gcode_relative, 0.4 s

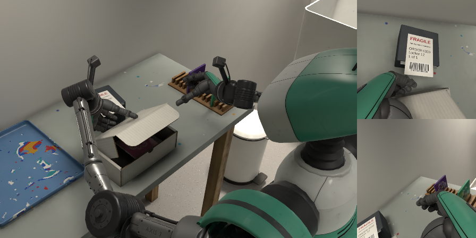R 517 -171 1035, 72 41 -57, 49 -87 0, 96, tips 15 -11 123, 21 103 125, 4 104 126, -12 106 121, -27 101 104. L 615 -23 958, -43 -71 -56, -79 0 61, 95, tips 15 9 124, 21 -102 125, 3 -101 126, -13 -102 122, -28 -100 105. Base. Camera -78 606 1732, 47 -61 -63, -74 -66 8

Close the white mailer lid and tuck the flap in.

T1 G91 G1 X-12.9 Y69.0 Z-13.8 A0.0 B0.2 C0.3 S96.0
T1 M100 (index) 0.0 1.5 -0.4
T2 G91 G1 X-1.3 Y1.4 Z-2.6 A-0.2 B1.6 C0.0 S94.2
